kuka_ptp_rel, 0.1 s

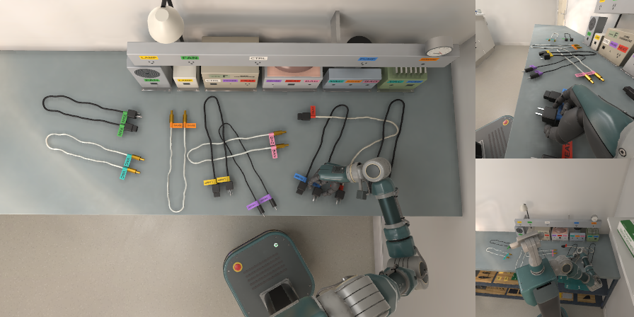R joints -24 37 27 103 90 -86 -37, 302 -306 856, -28 45 -85, 83 56 2, 24, tips 15 20 124, 15 73 126, 7 44 74, -10 40 66, -21 39 59. Torso joints 760. Base. Camera 386 -26 2125, 12 -7 -99, -49 -87 0

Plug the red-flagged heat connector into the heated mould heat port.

GRIP(16.5)
SET_index({index_x 0.0, index_y -1.4, index_z 0.0})
